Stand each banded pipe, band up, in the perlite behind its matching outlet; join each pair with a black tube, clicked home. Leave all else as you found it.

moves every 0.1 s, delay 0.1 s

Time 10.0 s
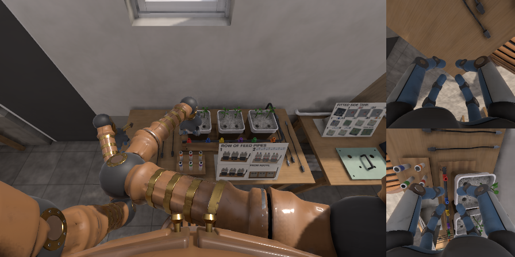C558 R496706381500598520571485569050t500465679i534500679m500535679r465500679e461597277 L392730360500600500600500500040t500530679i530500679m500470679r470500679e432673264 E500557

Re511534488
Re512533489
Re514534490
Re516534491
Re517532492
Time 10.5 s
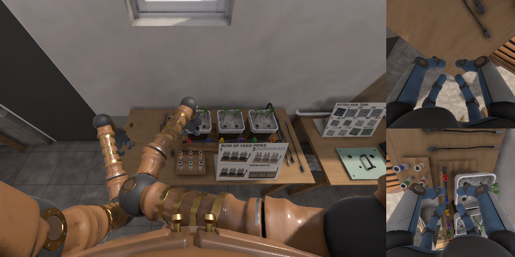C558 R497706381501598520571485569050t500465679i534500679m500535679r465500679e466616269 L392730360500600500600500500040t500530679i530500679m500470679r470500679e432673264 E500557

Re519531494
Re521531495
Re522530496
Re522528498
Re523527499
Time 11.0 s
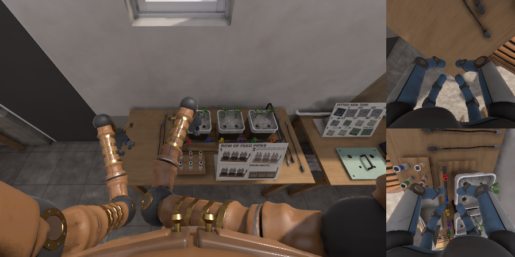C558 R496706381501598520571485569050t500465679i534500679m500535679r465500679e476633264 L392730360500600500600500500040t500530679i530500679m500470679r470500679e432673264 E500557

Re524526500
Re525525501
R502499500e526523503
Re526521504
Re526519504
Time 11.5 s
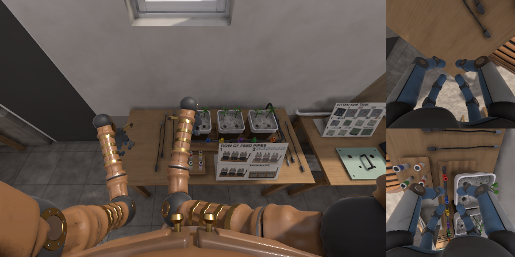C558 R496706381501598520571485569050t500465679i534500679m500535679r465500679e490647263 L392730360500600500600500500040t500530679i530500679m500470679r470500679e432673264 E500557

Re525518505
Re525517506
Re525516506
Re524513507
Re523512507
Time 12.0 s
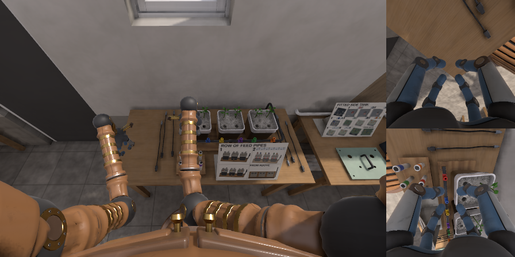C558 R496706381501598520571485569050t500465679i534500679m500535679r465500679e504657265 L392730360500600500600500500040t500530679i530500679m500470679r470500679e432673264 E500557

Re523510507
Re522509508
Re520508508
Re519507508
Re518506508
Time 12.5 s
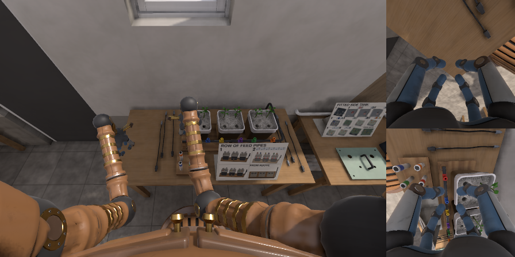C558 R496706381501598520571485569050t500465679i534500679m500535679r465500679e516663268 L392730360500600500600500500040t500530679i530500679m500470679r470500679e432673264 E500557

Re517505508
Re514504507
hold
hold
hold
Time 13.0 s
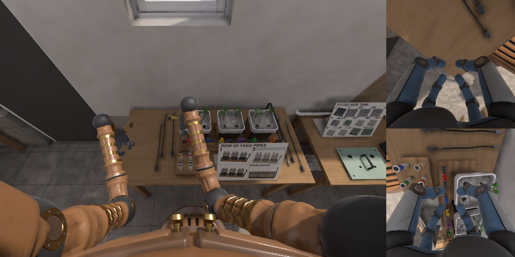C558 R496706381500598520571485569050t500465679i534500679m500535679r465500679e524666270 L392730360500600500600500500040t500530679i530500679m500470679r470500679e432673264 E500557

R490511483497500500500
R480523468494500500500
R476529462493499500500
R476529462492499501500
R478531465491499501500
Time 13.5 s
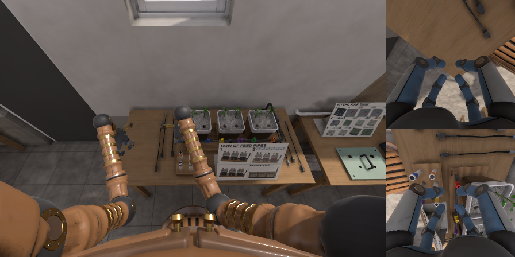C558 R487716368500599512571491570050t500465679i534500679m500535679r465500679e526668266 L392730360500600500600500500040t500530679i530500679m500470679r470500679e432673264 E500557

R483532472492500501500
R489528482494500501500
R495522491496500501500
R499512497497500501500
hold
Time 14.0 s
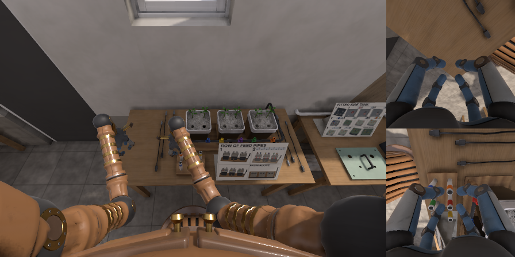C558 R481731357500600501571500571050t500465679i534500679m500535679r465500679e527668263 L392730360500600500600500500040t500530679i530500679m500470679r470500679e432673264 E500557

R501499499
hold
R501500498t500503500i497500500m500497500r503500500
R502505498t500509500i491500500m500491500r509500500
R502511499501499499500t500512500i488500500m500488500r512500500
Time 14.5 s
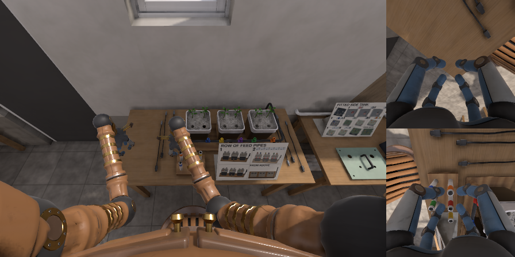C558 R480731357499600500570501571047t500467679i533500679m500533679r467500679e527668264 L392730360500600500600500500040t500530679i530500679m500470679r470500679e432673264 E500557

R502516499t500512500i487500500m500487500r513500500
R501519498t500512500i487500500m500487500r513500500
R502520498t500504498i494500497m500494497r506500497
R502518499t500513493i481500489m500481489r519500489
R502515499t500505498i493500497m500493497r507500497
